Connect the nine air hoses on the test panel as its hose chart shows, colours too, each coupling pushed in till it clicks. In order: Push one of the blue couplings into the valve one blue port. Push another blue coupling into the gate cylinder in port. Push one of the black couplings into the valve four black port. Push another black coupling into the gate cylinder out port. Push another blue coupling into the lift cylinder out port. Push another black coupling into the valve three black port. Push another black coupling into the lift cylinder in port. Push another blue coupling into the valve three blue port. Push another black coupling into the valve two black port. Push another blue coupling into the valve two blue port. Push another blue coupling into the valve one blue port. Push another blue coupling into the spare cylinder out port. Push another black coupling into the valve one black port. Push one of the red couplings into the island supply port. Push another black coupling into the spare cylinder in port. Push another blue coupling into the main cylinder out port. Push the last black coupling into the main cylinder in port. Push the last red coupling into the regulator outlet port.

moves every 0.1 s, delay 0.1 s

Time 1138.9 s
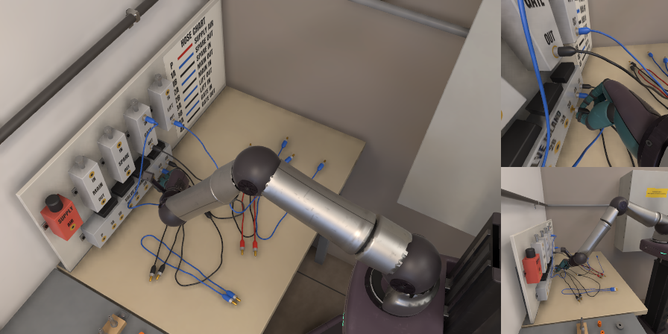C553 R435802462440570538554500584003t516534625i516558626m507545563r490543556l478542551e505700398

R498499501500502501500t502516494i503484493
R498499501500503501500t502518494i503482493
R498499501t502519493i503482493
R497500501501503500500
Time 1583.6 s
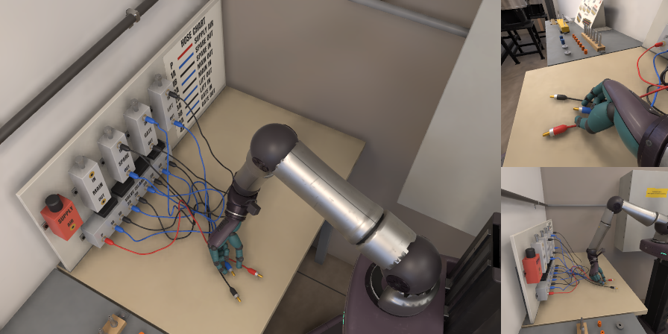C553 R487815402527579444410500457014t516525625i515566625m507543574r490540566l479539559e514697411

R496500504
R498500503t497502500
hold
hold
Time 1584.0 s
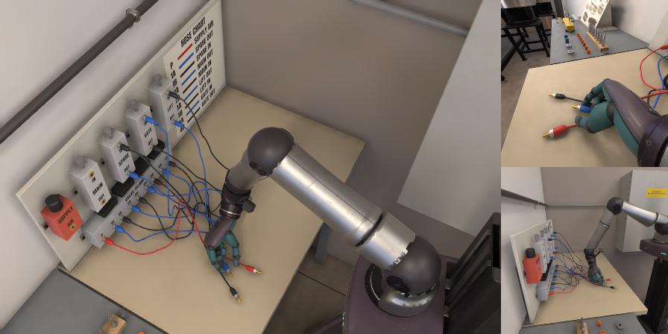C553 R486815403530579447413501451013t515527625i515567625m507543574r490540566l479539559e512699410

Rt497501500
Rt497501500i500500501
Rt498507499i500496500
R498501499t499507499i500494500
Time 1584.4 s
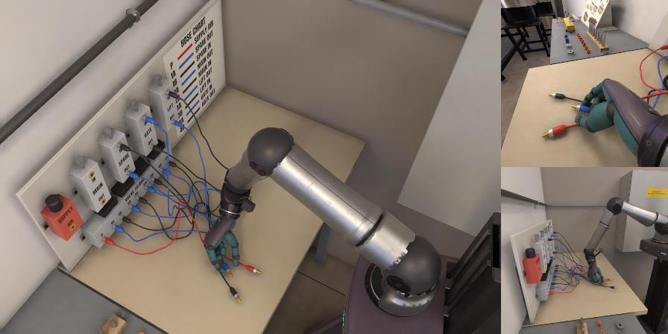C553 R486815403531579447413501451013t515527625i515566626m507543574r490540566l479539559e512699410

R495501497t500507499i501493499
Rt500505500i501494500
Ri501494500
Rt499501499i500498499
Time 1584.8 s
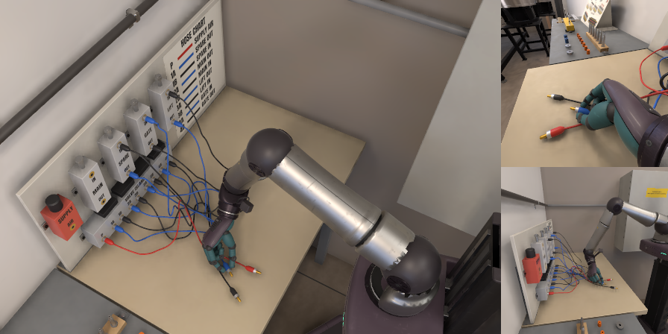C553 R484815403531579447413501451003t516533625i516560626m507543574r490540566l479539559e512699409

R500501499t500508498i501492498m500500499r500501499l500500499
Rt500514496i502488496m500500497r500500497l501500497
Rt500515496i502486496
Rm500500497r500500497l501501497
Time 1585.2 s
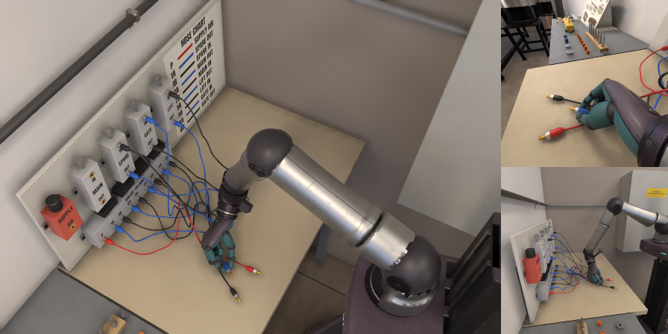C553 R484815402531579447413501451002t516534625i516557626m507543572r490540564l479539557e512699409

Rm500500497r500500497l501500497
R501501499m500500497l500500498
Rt500515495m500500497r500500497l500500498
hold
R503499496m500500497r500501497l500501498
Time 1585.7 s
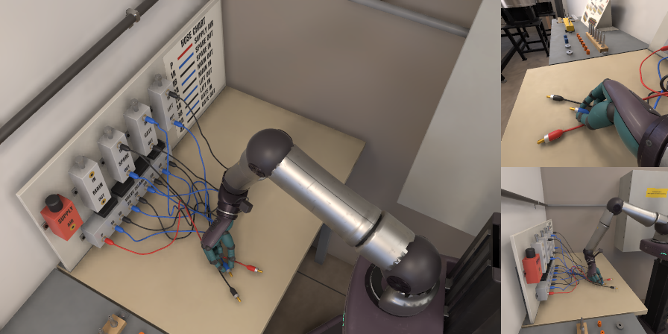C553 R484815402530579447413500451001t516534625i516557626m507544568r491540560l479539554e512699409

R504496492499500500500
R507493484499501500500m500500497r499501498
R509490477499502500500t500513496i502489496r499501499l500501499
R510488472499502500500t500509498i501492497m500501498e504481493
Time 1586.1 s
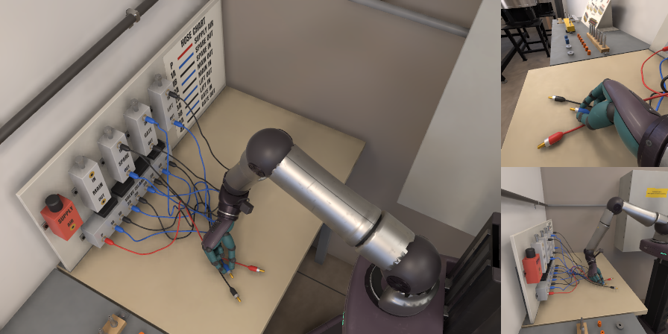C553 R485814401531579446413500451001t516535625i516557626m507544565r490541557l479540552e512698408

R510489469t500507498i501493498m500501500r500502500l500501500
R510492468499501499500i501493498m500500501r500501501l500500501
R509494470m500500502
R508496473r500500501l500499501
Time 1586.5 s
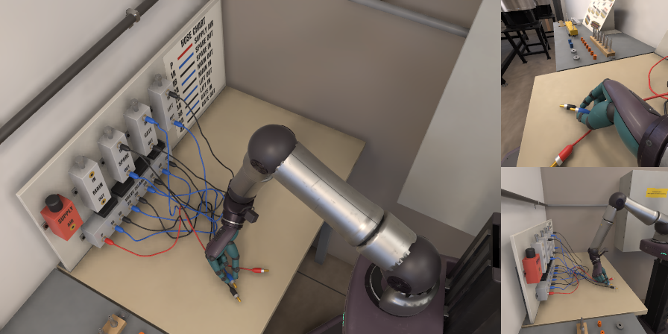C553 R488811392530578445412500452002t515534625i516558626m507544564r490542557l478541552e513692406

R508497478
R506498485
hold
hold
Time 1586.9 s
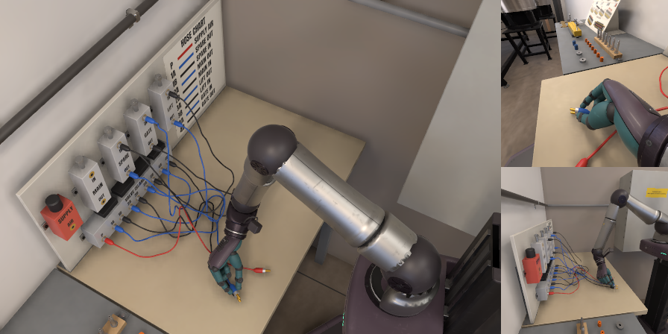C553 R490810384530578445412500453002t515534625i516558626m507545565r490542558l478540553e513690403

hold
R501500499
hold
hold
